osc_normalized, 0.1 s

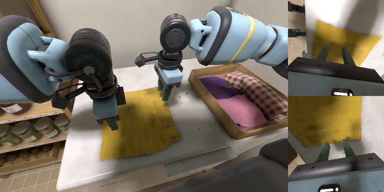R 485 -168 74, 0 1 -100, 100 -2 0, 42. L 416 19 80, 0 0 -100, 100 -1 0, 42. Base. Camera 212 -21 391, 65 -18 -74, -26 -96 0

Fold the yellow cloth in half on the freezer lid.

[-0.034, 0.009, 0.000, 0.000, 0.000, 0.000, 0.17, 0.060, 0.035, -0.009, 0.000, 0.000, 0.000, 0.18, 0.000, 0.000, 0.000]
